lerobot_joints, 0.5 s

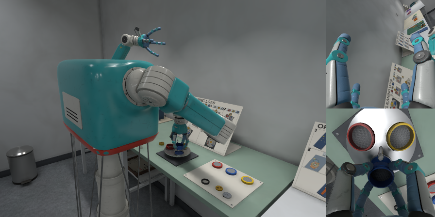R joints 51 23 -64 102 -123 97 -22, 366 -62 79, 0 1 -100, 20 -98 -1, 42, tips 0 -27 123, 28 0 123, 0 29 123, -28 0 123. L joints 53 57 3 113 -71 60 -94, 432 189 614, 37 -93 -7, -93 -37 5, 126, tips 0 73 123, 73 0 123, 0 -73 123, -73 0 123. Torso joints 577. Base. Camera -322 -720 532, 64 73 -26, 75 -66 0
{"right_j1.pos": 51.3, "right_j2.pos": 23.4, "right_j3.pos": -63.5, "right_j4.pos": 101.9, "right_j5.pos": -123.3, "right_j6.pos": 96.6, "right_j7.pos": -22.2, "right_grip.pos": 33, "right_thumb_x.pos": 0.0, "right_thumb_y.pos": -27.0, "right_thumb_z.pos": 123.1, "right_index_x.pos": 28.1, "right_index_y.pos": 0.0, "right_index_z.pos": 122.8, "right_middle_x.pos": 0.0, "right_middle_y.pos": 28.6, "right_middle_z.pos": 123.2, "right_ring_x.pos": -27.7, "right_ring_y.pos": 0.0, "right_ring_z.pos": 122.7, "left_j1.pos": 52.5, "left_j2.pos": 57.2, "left_j3.pos": 2.6, "left_j4.pos": 113.2, "left_j5.pos": -71.0, "left_j6.pos": 59.8, "left_j7.pos": -93.8, "left_grip.pos": 100, "left_thumb_x.pos": 0.0, "left_thumb_y.pos": 72.7, "left_thumb_z.pos": 123.1, "left_index_x.pos": 72.8, "left_index_y.pos": 0.0, "left_index_z.pos": 123.1, "left_middle_x.pos": 0.0, "left_middle_y.pos": -72.8, "left_middle_z.pos": 123.1, "left_ring_x.pos": -72.8, "left_ring_y.pos": 0.0, "left_ring_z.pos": 123.1, "t1.pos": 576.9, "forward.pos": 0.0, "left.pos": 0.0, "turn_left.pos": 0.0}

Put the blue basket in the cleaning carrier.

{"right_j1.pos": 50.2, "right_j2.pos": 23.2, "right_j3.pos": -64.9, "right_j4.pos": 100.1, "right_j5.pos": -124.9, "right_j6.pos": 94.3, "right_j7.pos": -23.3, "right_grip.pos": 22, "right_thumb_x.pos": 0.0, "right_thumb_y.pos": -15.6, "right_thumb_z.pos": 119.4, "right_index_x.pos": 14.9, "right_index_y.pos": 0.0, "right_index_z.pos": 118.4, "right_middle_x.pos": 0.0, "right_middle_y.pos": 12.0, "right_middle_z.pos": 117.5, "right_ring_x.pos": -12.5, "right_ring_y.pos": 0.0, "right_ring_z.pos": 117.4, "left_j1.pos": 52.5, "left_j2.pos": 57.2, "left_j3.pos": 2.7, "left_j4.pos": 113.2, "left_j5.pos": -71.0, "left_j6.pos": 59.8, "left_j7.pos": -93.8, "left_grip.pos": 100, "left_thumb_x.pos": 0.0, "left_thumb_y.pos": 72.7, "left_thumb_z.pos": 123.1, "left_index_x.pos": 72.8, "left_index_y.pos": 0.0, "left_index_z.pos": 123.1, "left_middle_x.pos": 0.0, "left_middle_y.pos": -72.8, "left_middle_z.pos": 123.1, "left_ring_x.pos": -72.8, "left_ring_y.pos": 0.0, "left_ring_z.pos": 123.1, "t1.pos": 576.9, "forward.pos": 0.1, "left.pos": 0.0, "turn_left.pos": 0.0}
